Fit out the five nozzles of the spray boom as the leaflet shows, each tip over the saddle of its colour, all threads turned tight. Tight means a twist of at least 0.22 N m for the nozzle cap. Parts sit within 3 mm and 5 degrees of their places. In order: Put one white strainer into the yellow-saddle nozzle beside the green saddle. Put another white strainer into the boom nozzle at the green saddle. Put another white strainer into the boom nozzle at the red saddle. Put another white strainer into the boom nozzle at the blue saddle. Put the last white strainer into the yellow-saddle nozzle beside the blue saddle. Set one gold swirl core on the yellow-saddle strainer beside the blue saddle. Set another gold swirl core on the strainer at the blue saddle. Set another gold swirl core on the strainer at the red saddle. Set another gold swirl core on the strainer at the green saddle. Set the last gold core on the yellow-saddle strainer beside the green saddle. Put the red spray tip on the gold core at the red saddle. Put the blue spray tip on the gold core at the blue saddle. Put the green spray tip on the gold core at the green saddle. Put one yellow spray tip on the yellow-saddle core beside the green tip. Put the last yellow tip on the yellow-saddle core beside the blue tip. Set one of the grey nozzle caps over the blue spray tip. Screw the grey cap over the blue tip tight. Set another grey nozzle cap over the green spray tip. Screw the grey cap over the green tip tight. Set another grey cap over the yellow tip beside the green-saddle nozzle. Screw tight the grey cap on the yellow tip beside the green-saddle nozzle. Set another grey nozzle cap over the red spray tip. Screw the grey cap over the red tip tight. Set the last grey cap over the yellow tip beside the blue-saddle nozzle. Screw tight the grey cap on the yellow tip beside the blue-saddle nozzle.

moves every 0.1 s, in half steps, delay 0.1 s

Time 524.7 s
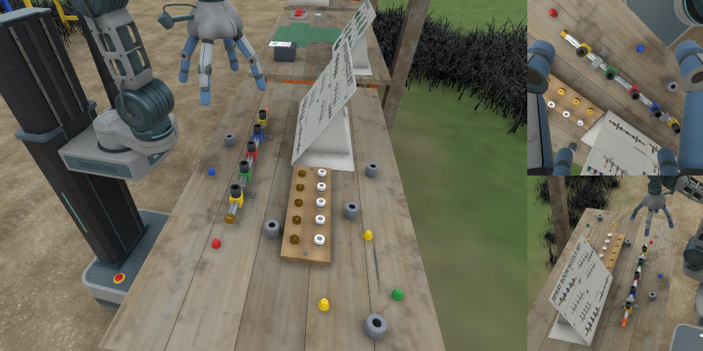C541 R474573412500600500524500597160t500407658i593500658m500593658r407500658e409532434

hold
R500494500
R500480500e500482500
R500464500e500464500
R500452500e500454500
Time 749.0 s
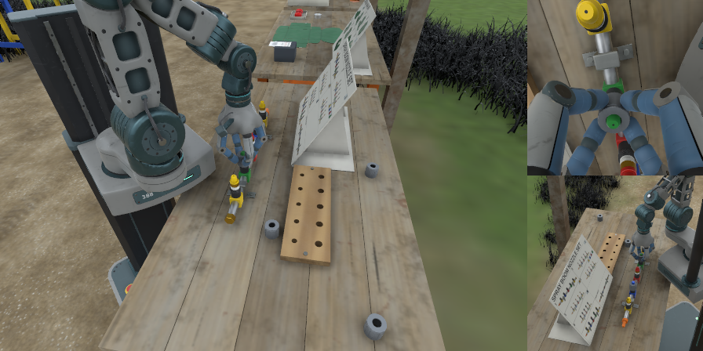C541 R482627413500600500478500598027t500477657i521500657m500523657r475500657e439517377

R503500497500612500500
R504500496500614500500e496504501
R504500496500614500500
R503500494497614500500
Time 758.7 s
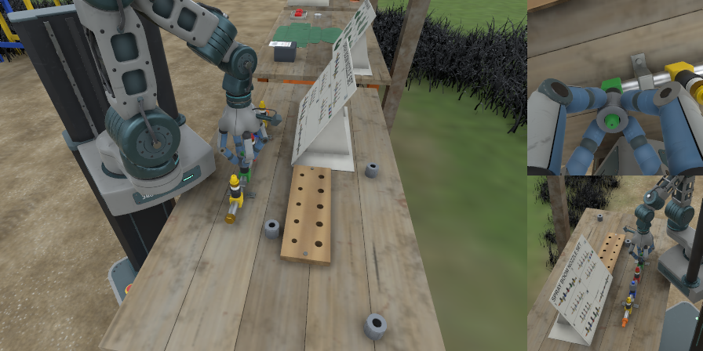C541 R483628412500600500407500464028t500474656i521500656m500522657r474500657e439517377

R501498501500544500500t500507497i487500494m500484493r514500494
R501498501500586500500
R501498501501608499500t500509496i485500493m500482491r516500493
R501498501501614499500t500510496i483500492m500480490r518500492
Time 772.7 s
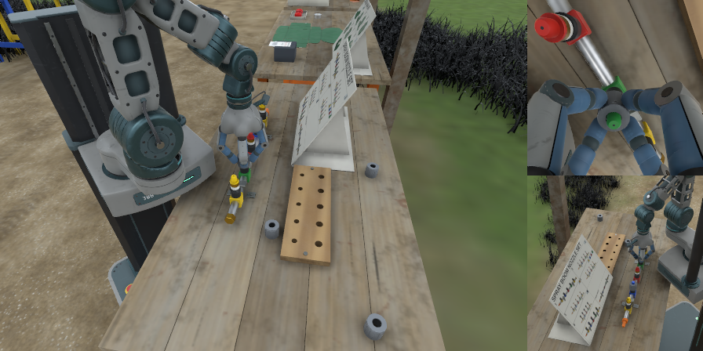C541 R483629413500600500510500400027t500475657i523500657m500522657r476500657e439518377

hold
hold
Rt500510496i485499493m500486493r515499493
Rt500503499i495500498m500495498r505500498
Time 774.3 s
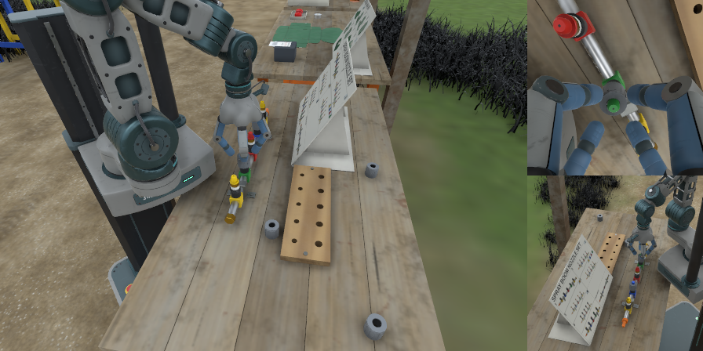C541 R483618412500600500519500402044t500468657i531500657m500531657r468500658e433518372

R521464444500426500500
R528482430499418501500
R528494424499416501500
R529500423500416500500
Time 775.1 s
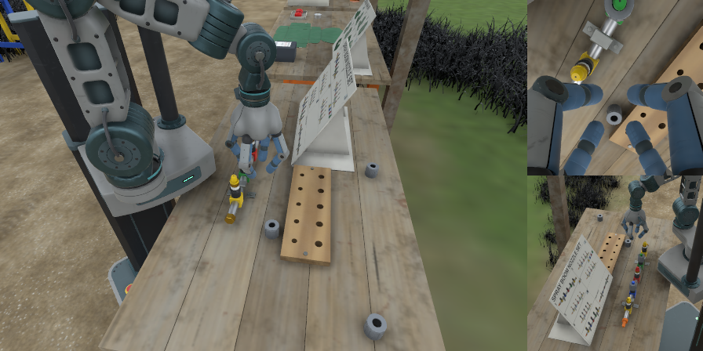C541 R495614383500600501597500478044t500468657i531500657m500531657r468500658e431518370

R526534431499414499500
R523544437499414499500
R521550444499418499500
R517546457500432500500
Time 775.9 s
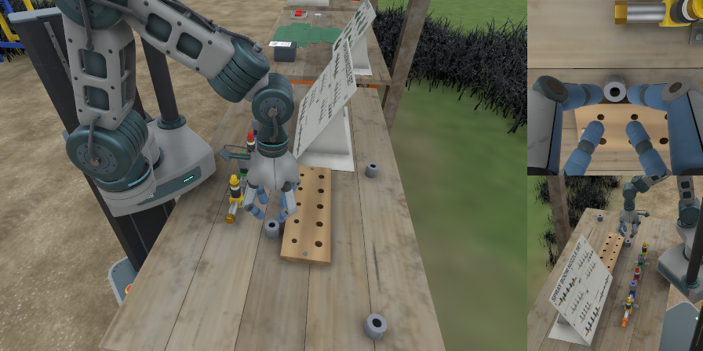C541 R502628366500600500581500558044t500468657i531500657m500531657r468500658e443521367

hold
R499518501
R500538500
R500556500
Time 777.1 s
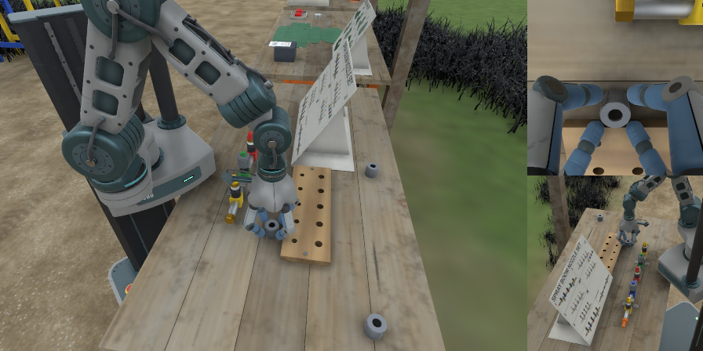C541 R502643366500600500581500558044t500468657i531500657m500531657r468500658e452525367

Rt500504500i496500500m500496500r505500500
hold
Rt500504500i496500500m500496500r505500500
Rt500504500i496500500m500496500r505500500
Rt500504500i496500500m500496500r505500500
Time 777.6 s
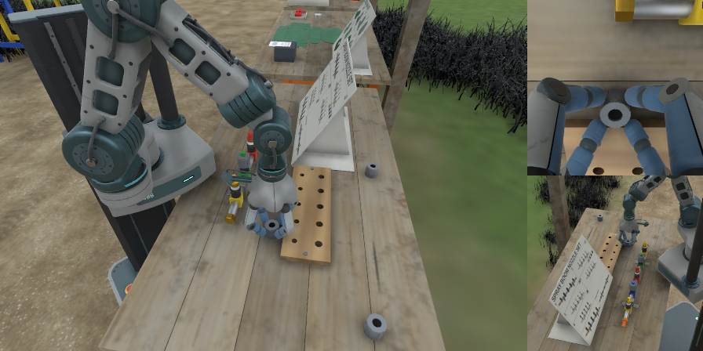C541 R501643366500600500581500558035t500473657i527500657m500527657r474500658e452525367

Rt500504500i496500500m500496500r505500500
Rt500499500i500500501m500499500r501500499
Rt500504498i492500497m500492497r509500496
Rt500510495i484500492m500484492r517500491
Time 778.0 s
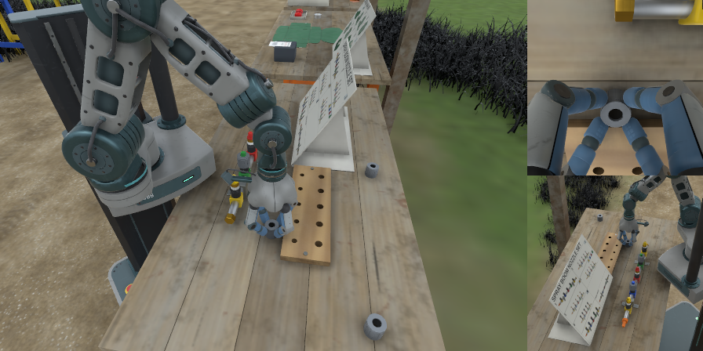C541 R501643366500600500581500558031t500475657i526500658m500525657r476500658e452525367

Rt500514494i478500489m500479490r521500490
R500492500i480500490m500481490r520500490
R500476500500498500500
R484456498500494500500
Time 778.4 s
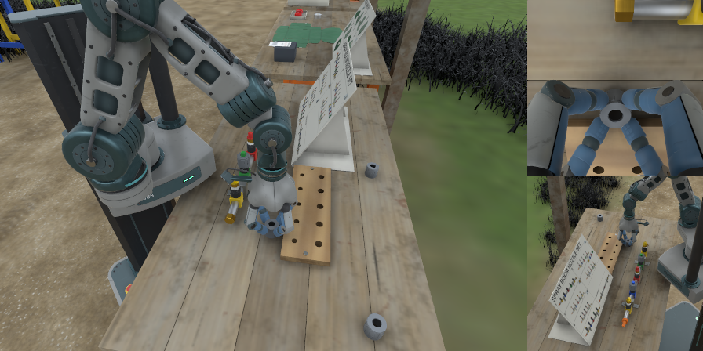C541 R501641366500600500581500558027t500477656i524500657m500523656r477500657e451524367

R462438495500488500500
R439428502500484500500
R430426519500480500500
R432428542499480501500
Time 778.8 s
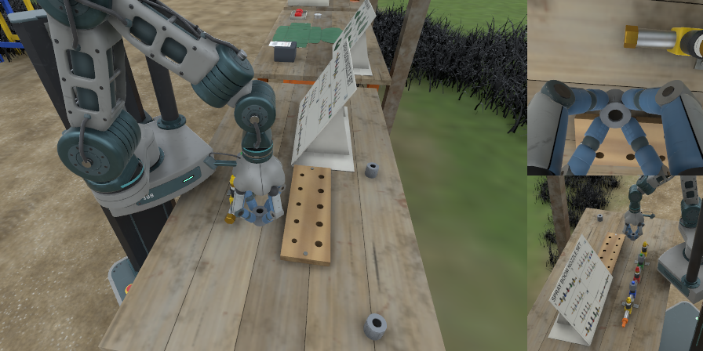C541 R493629366501600500576500565027t500477656i524500657m500523656r477500657e438520366

R446428562500480503500
R458428575500480503500
R468430580501480501500
R474440571501482501500
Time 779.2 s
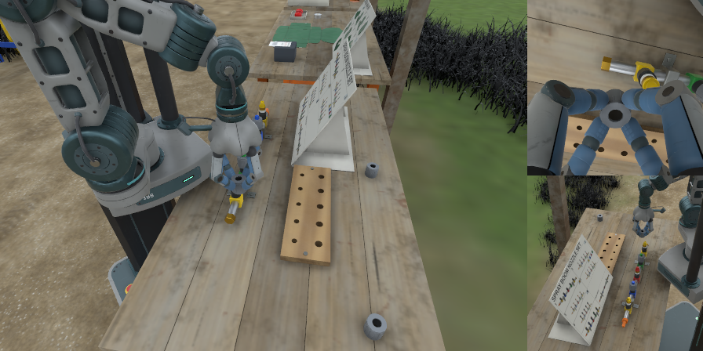C541 R481612380501600499565500576027t500477656i524500657m500523656r477500657e416518365

R481456553501486501500
R489474535
R497488517501496501500
hold
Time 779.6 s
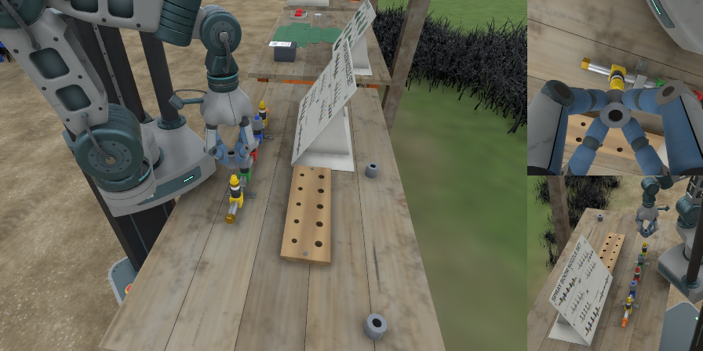C541 R478606388501600500559500580027t500477656i524500657m500523656r477500657e414519363

hold
hold
R500522500
R500542500
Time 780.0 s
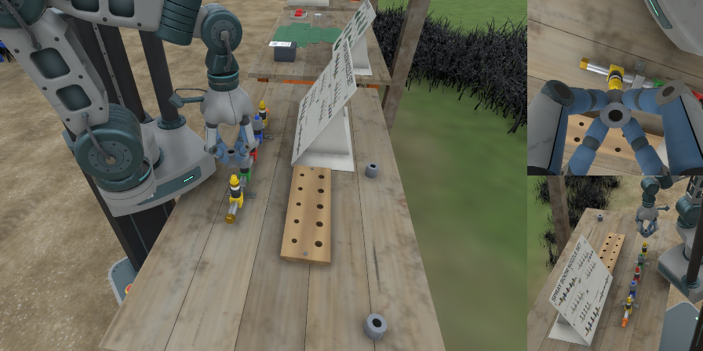C541 R479607388500600500559500581027t500477656i524500657m500523656r477500657e415519364

R500552500
R500548500
R499540499
R499532499
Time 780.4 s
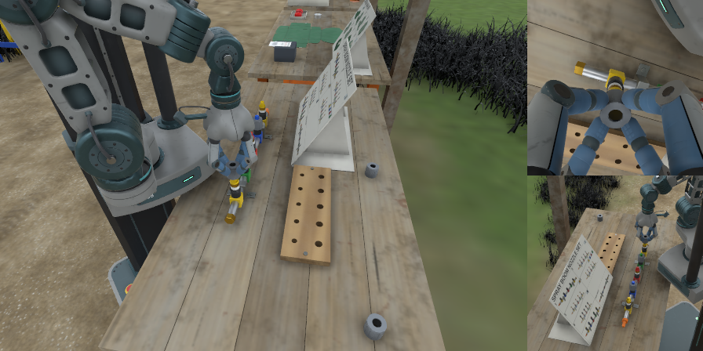C541 R478617388500600500559500581027t500477656i524500657m500523656r477500657e419518365

R500528500
R500528500
R500528500
R500526500
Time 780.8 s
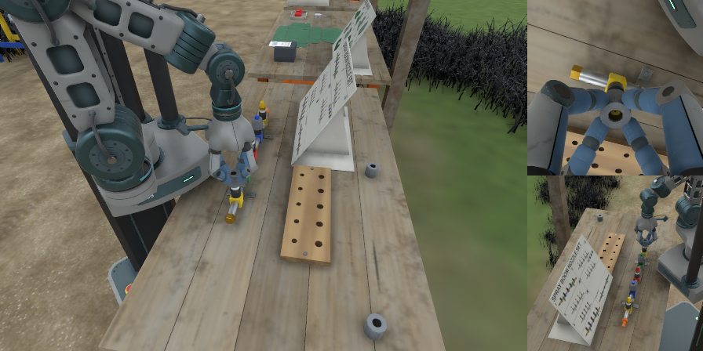C541 R479624388500600500559500581027t500477656i524500657m500523656r477500657e423518367

R500516500t500511495i480499490
hold
hold
hold
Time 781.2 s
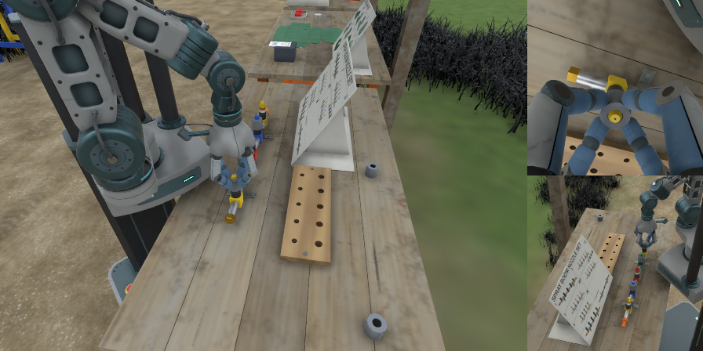C541 R479626388500600500559500581027t500477656i524500657m500523656r477500657e424518367

hold
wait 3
R499500499499542501500
R499500499499584501500
R499500499500604500500
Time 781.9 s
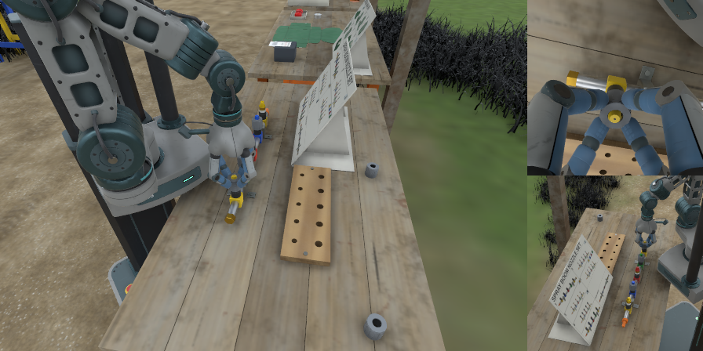C541 R479626388500600500579500561027t500477656i524500657m500523656r477500657e424518367

R499500499500606500500
R500500500500606500500
R500500500500608500500e497504506
R500500500500608500500
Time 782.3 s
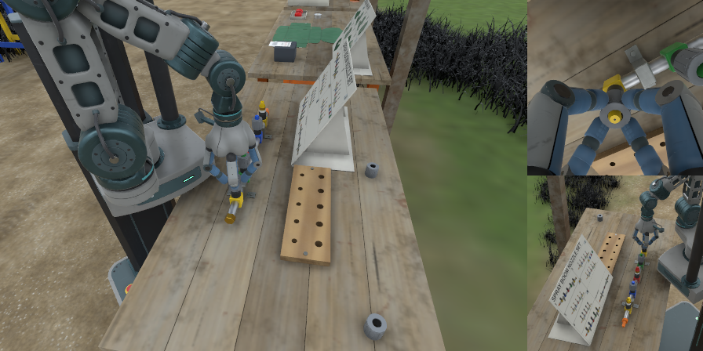C541 R479626388500600500600500491027t500477656i524500657m500523656r477500657e424518367

R500500500500606500500
R499500499500604500500
R500500500500604500500i480499490m500482492r520499491
R500500500500606500500i480499490r520499491
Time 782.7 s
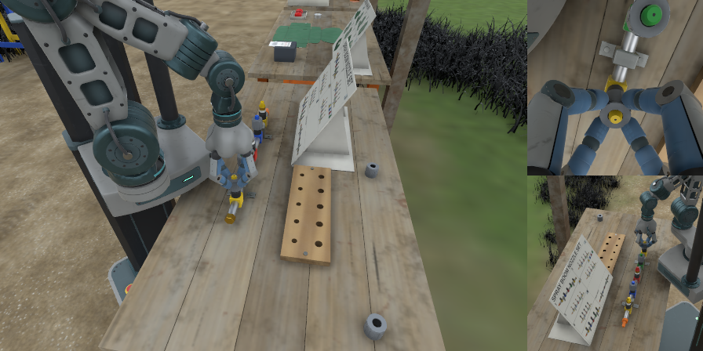C541 R479626388500600500566500425027t500477656i523500656m500523656r477500657e424519368

R500500500500606500500i480499490r520499491
R500500500500606500500i480499490r520499490
R500500500500606500500i480499490r520499490e496502507
R499500499501606499500i480499490r520499490e494502508
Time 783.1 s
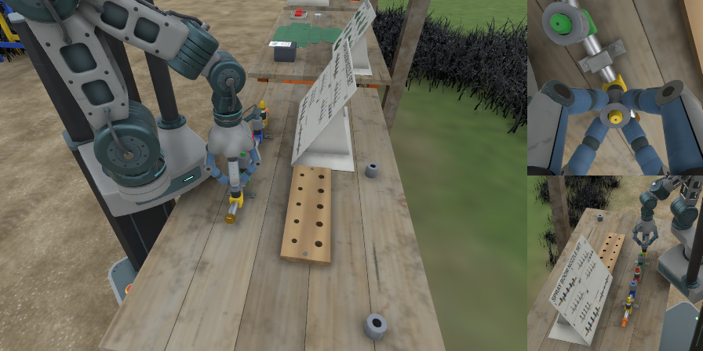C541 R479626388500600500496500400027t500477656i523500656m500523656r477500657e424519368

R499500499501604499500i480499490r520499490e493502510
R500500500500604500500i480499490r520499490e494502511
R500500500500598500500i480499490r520498490e495502513
R500500500499564499500i480498490r520498490e495500513
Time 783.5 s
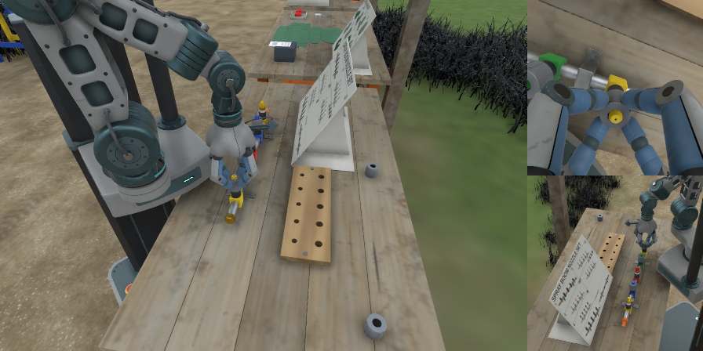C541 R479626389500600500431500428027t500477656i523500656m500523657r477500657e423519368

R499500499499526499500i480498490r520498490e494498511
Ri480498490m500482491r520498490e494502511
Ri480498490r520498490e494502511
Ri480498490r520498490e494502511
Ri480498490r520498490
Ri480498490r520498490
Rt500506497i490499495m500491496r510499495
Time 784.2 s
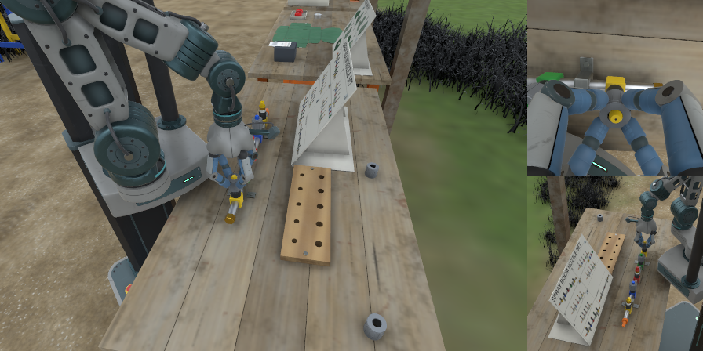C541 R479626389500600500423500436030t500476657i525500657m500524657r476500657e423519368

Rt500501500i501500500m500501500r501500500
Rt500498500i502500500m500502500r498500500
Rt500497500i503500500m500503500r497500500
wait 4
R500500500500476500500
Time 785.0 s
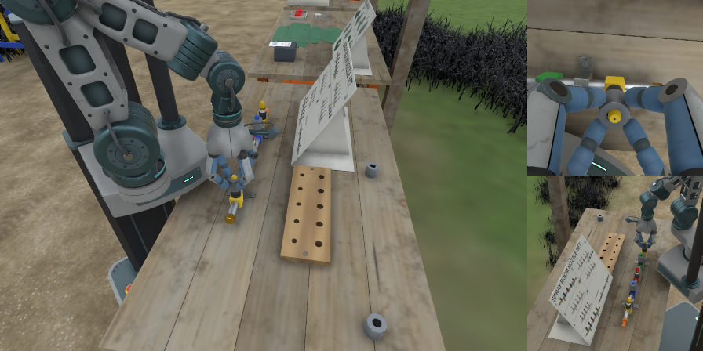C541 R478626388500600500423500436035t500473657i527500657m500527657r473500657e423519368

R500500500500434500500
R500500500500402500500
R500500500500390500500
R500500500500386500500
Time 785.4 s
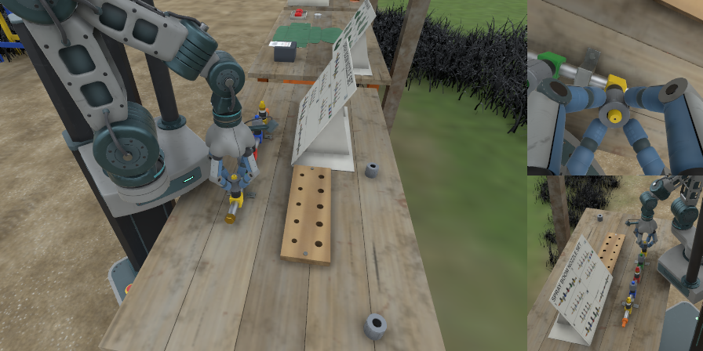C541 R478626388500600500462500407035t500473657i527500657m500527657r473500657e423519368

R501500501501386501500i501500500m500501500r498500500
R501500501501388501500t500499500m500502500r497500500
R501500499500388500500
R499500499500388500500t500498501i501500501
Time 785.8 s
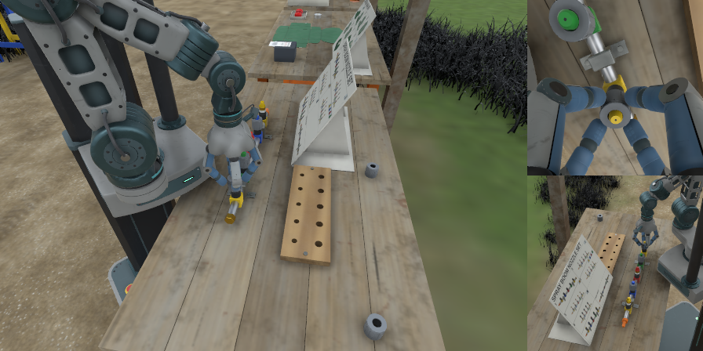C541 R479626388500600500541500409036t500472657i528500657m500528657r472500657e424519368

R500500500500388500500i501500501m500501501
R500500500500388500500
R500500500500388500500i501500500
R500500500501388501500
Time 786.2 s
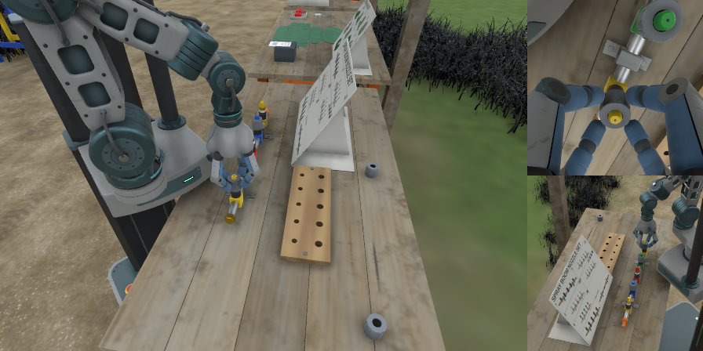C541 R479626388500600500590500457039t500471658i529500658m500529657r471500657e424519367

R500500500501388501500
R500500500500388500500
R500498500500386500500
R500498500500386500500
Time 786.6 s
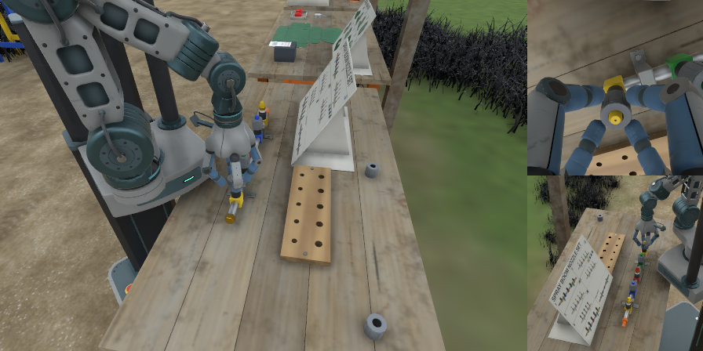C541 R478626388500600500590500544040t500471658i530500657m500529658r471500657e424519367

R500500500500388500500
R500500500500388500500
R500500500500388500500
R500500500500388500500
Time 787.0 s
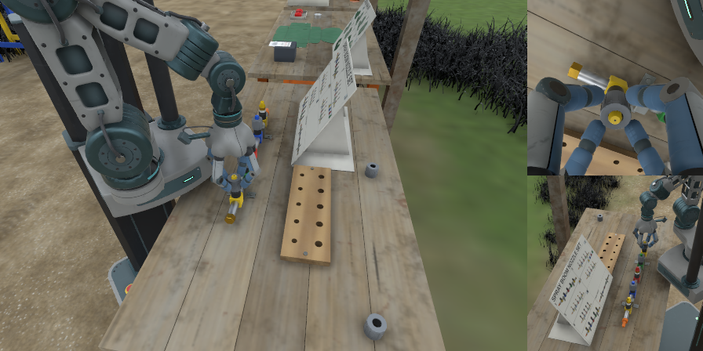C541 R479626388500600500530500595040t500471658i530500657m500529658r471500657e424519367

R500500500500388500500
R500500500500388500500
R500500500500388500500
R500500500500388500500
